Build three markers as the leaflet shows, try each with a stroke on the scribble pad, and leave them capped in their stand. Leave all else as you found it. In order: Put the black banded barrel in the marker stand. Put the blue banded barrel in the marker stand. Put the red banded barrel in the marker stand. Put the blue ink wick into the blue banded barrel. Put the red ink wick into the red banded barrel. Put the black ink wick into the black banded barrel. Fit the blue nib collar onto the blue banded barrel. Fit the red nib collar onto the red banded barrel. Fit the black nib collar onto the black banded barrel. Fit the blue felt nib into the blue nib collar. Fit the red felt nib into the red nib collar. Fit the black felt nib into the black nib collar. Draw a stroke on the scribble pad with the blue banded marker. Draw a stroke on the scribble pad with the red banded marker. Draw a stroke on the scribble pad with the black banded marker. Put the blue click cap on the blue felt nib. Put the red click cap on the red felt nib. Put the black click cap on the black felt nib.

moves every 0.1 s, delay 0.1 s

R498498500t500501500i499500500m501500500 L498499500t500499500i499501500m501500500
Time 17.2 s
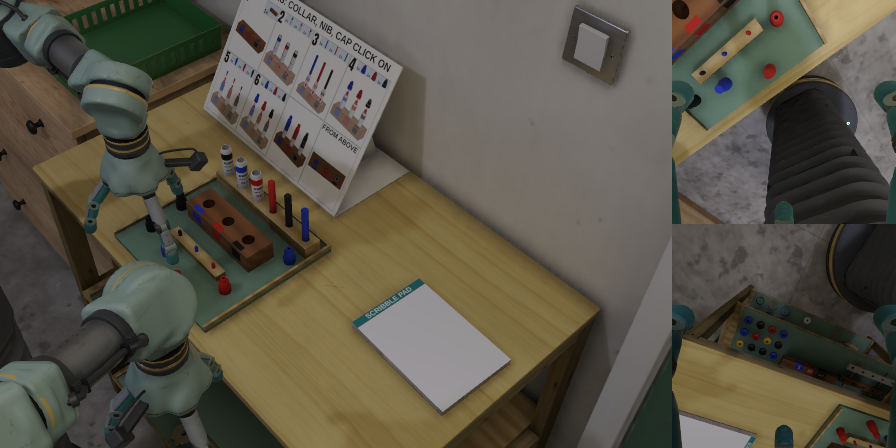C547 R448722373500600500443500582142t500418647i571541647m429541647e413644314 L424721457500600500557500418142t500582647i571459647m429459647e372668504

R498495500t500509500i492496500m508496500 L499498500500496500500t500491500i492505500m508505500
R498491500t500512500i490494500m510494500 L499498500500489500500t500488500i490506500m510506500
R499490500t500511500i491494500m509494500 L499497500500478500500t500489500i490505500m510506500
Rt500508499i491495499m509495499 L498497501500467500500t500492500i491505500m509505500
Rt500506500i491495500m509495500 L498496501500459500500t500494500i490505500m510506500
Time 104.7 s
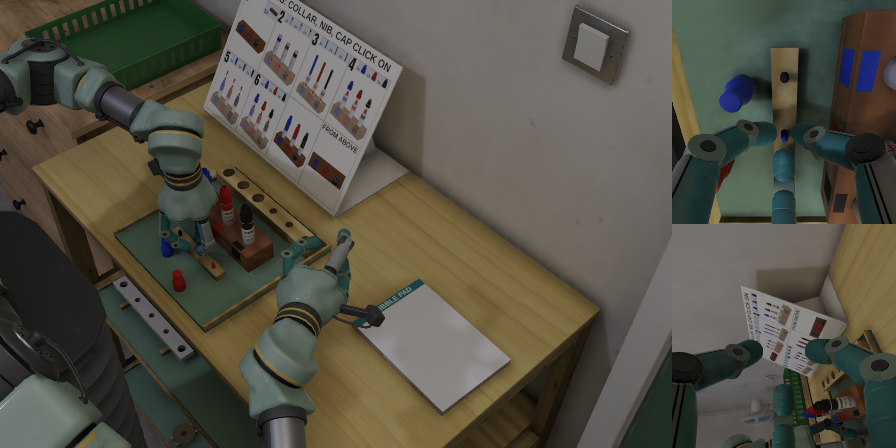C547 R494718441527516595448586501039t500472646i524514647m476514647e478718315 L435760481500600500532500595015t500516647i513493647m487492647e375697517

L499503500
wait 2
L498499501
L498498502
L498497502
hold
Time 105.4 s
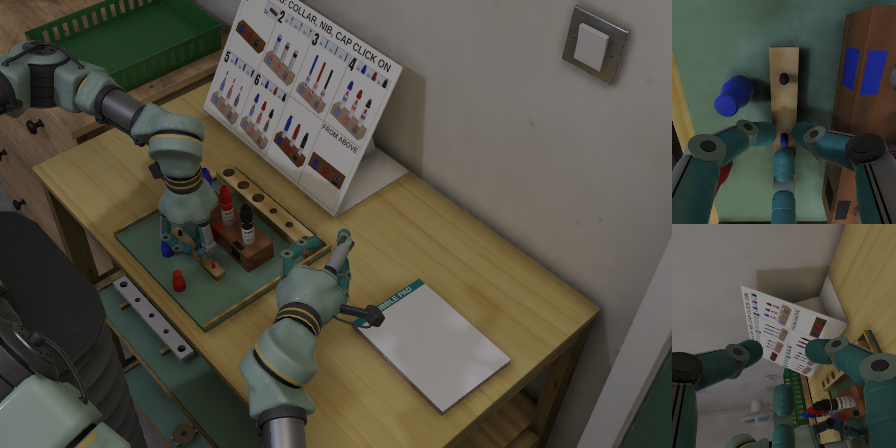C547 R494718441527516595448585501039t500472646i524514647m476514647e478718315 L435761481500600500532500595015t500516647i514492647m487492646e375698517

hold
hold
Lt500495500i496502500m504502500
Li495503500
L498498499t500494500i495503500m505503500
Lt500494500i494503500m505503500
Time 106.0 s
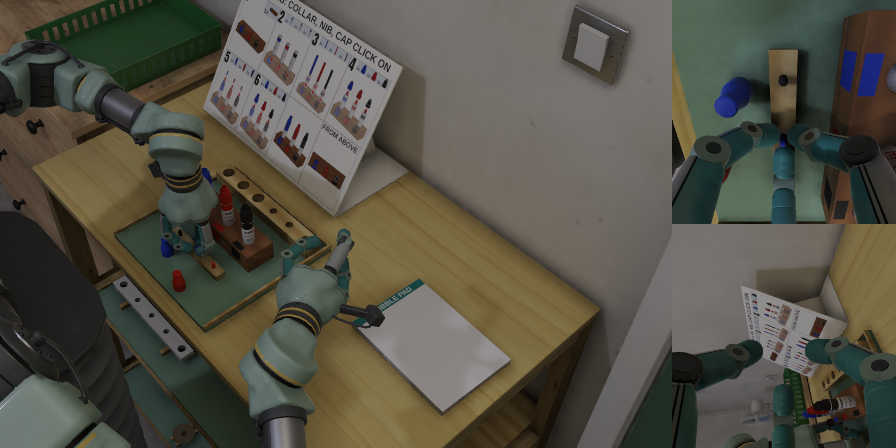C547 R494718441527516595448586501039t500472646i524514647m476514647e478718315 L435760481500600500532500595008t500511647i510494647m489494647e375698517

Lt500495500i494503500m505503500
L499499500t500498499i497502498m503502498
Lt500495497i493504495m507504495
Lt500492495i489506492m511506493
Lt500491494i488506492m511506492
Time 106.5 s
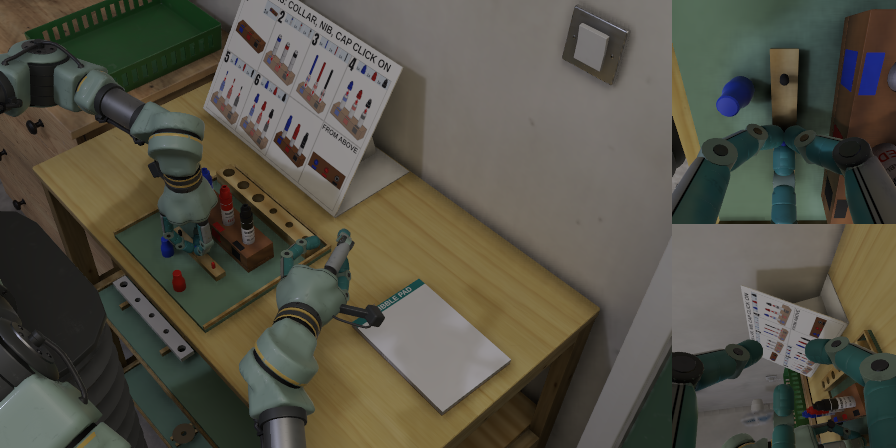C547 R494718441527516595448586501039t500472646i524514647m476514647e478718315 L435760481500600500532500595002t500509647i508496647m492495647e375697517

Li489506493m511506493
hold
Lt500492496
L498498500
hold
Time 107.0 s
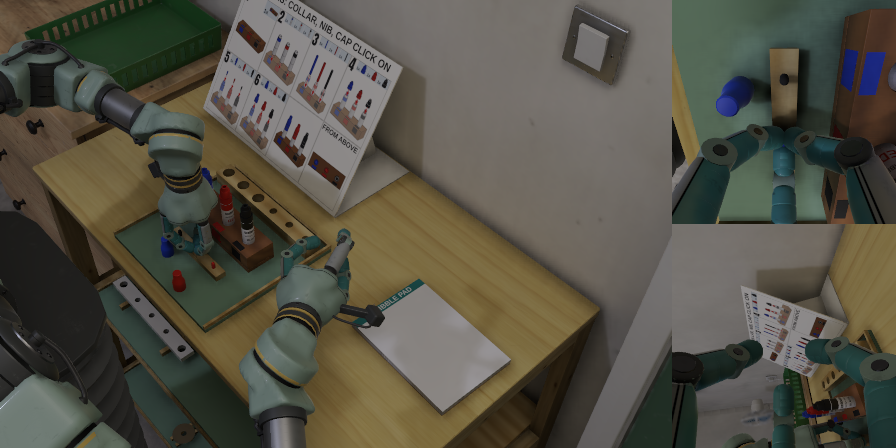C547 R494718441527516595448586501039t500472646i524514647m476514647e478718315 L435760481500600500532500595001t500508646i507496646m492495646e375698517

hold
L499498500
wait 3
L499489500
L499477500
L499460503
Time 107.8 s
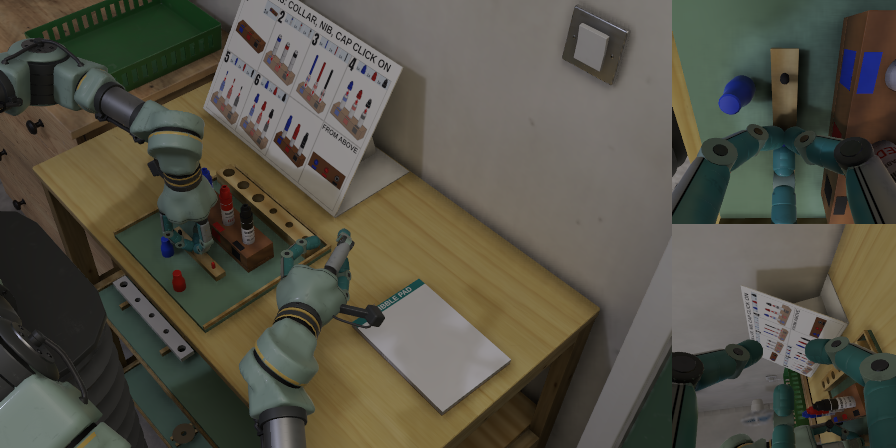C547 R494718441527516595448585501039t500472646i524514647m476514647e478718315 L435758481500600500532500595001t500508646i507496646m492495646e375697517

L499449507
L502443518
L504446530
L505455542
L506467548
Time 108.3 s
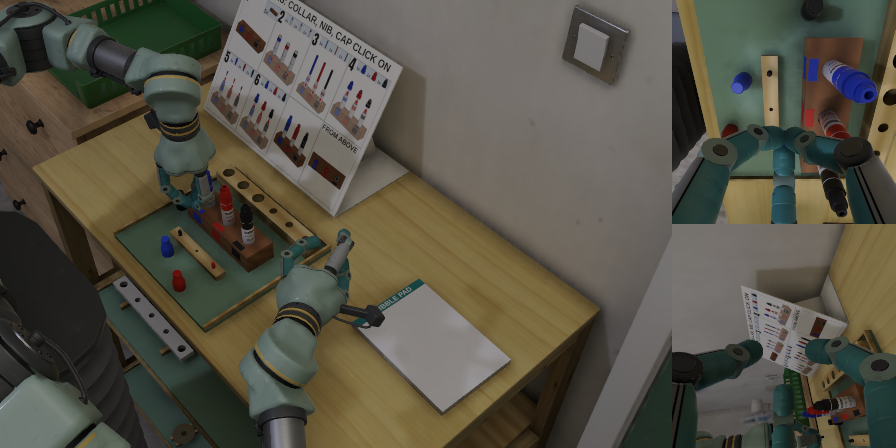C547 R494718441527516595448586501039t500472646i524514647m476514647e478718315 L436736488500600501532499595001t500508646i507496646m492495646e374683520

L505480542
L503490531
L501496517
hold
hold
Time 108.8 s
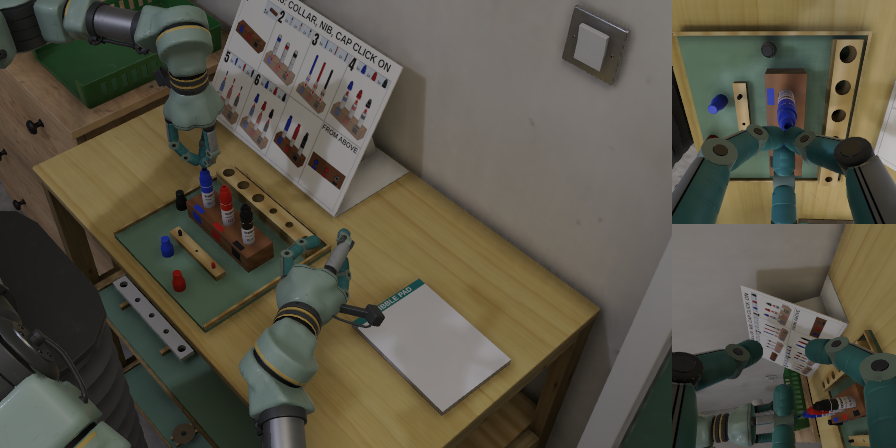C547 R494718441527516595448586501039t500472646i524514647m476514647e478718315 L439730503500600500532500595001t500508646i507496646m492495646e371675522

hold
L500501500
L500504500
L500506500
L499506500
hold
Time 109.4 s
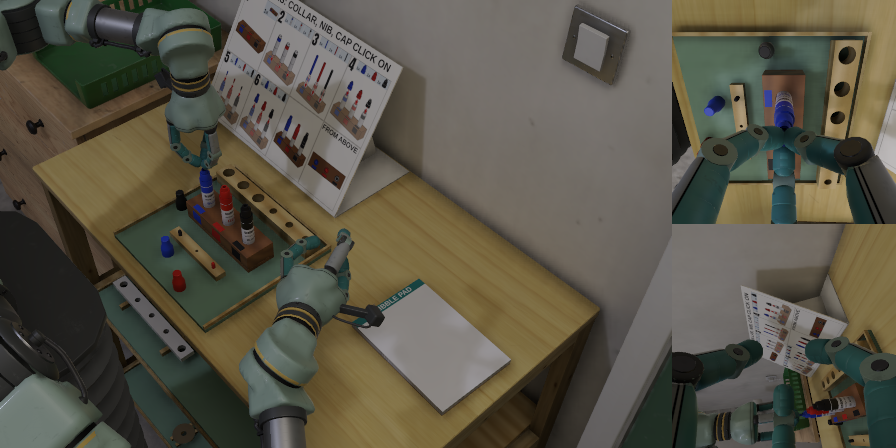C547 R494718441527516595448586501039t500472646i524514647m476514647e478718315 L439731503500600500532500595001t500508646i507496646m492495646e371675522

L499501500
hold
hold
L498501500
L498504500
L498506500
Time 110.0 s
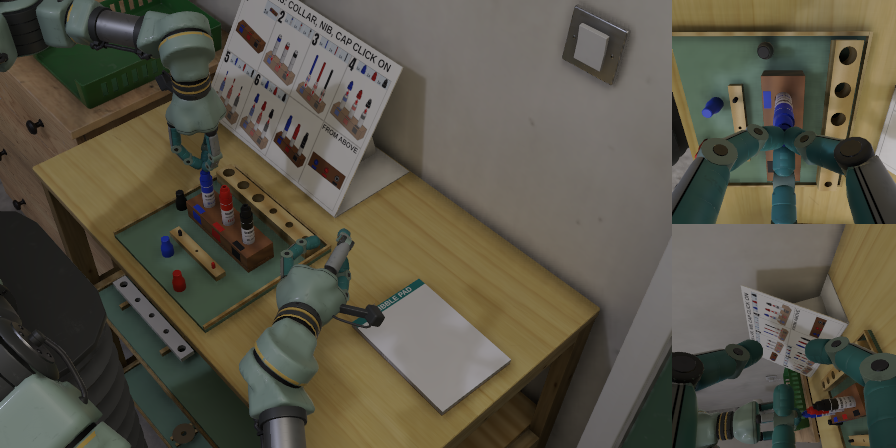C547 R494718441527516595448586501039t500472646i524514647m476514647e478718315 L439733504500600500532500595001t500508646i507496646m492495646e371676522

L499507499
L499508499
L498509500
L498509500
hold
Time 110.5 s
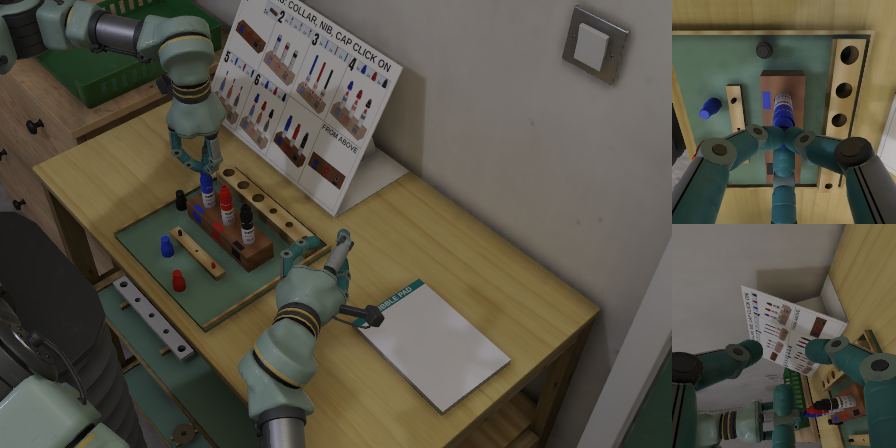C547 R494718441527516595448586501039t500472646i524514647m476514647e478718315 L439734503501600501532499595001t500508646i507496646m492495646e371677522

hold
L498503500t500494497i491504495m508505496
L498500500t500498499i497501499m503502499
L498498500t500501500i501500500m499500500
L498497500t500502500i502499500m498499500
L498497500t500503500i503499500m497498500
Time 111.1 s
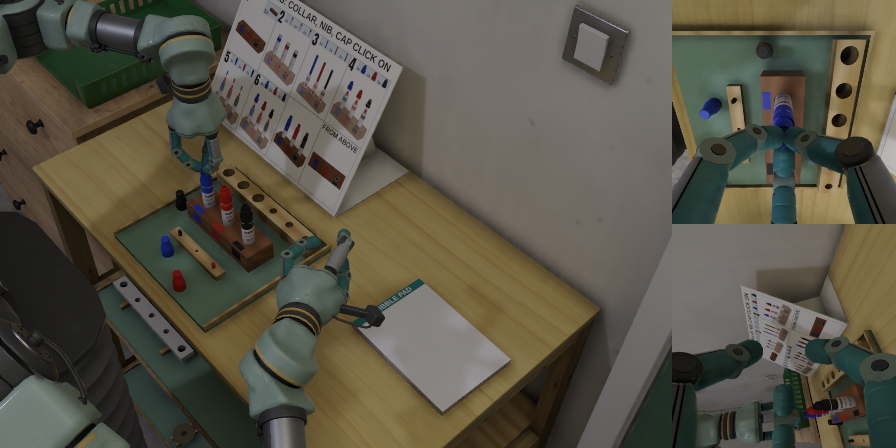C547 R494718441527516595448585501039t500472646i524514647m476514647e478718315 L439734503500600500532500595003t500509646i508496646m491495646e371677522

L498495499t500504500i503498500m497498500
L498489497i503498500
L499484493t500503500
L501489481i502498500m499499500
L504500467
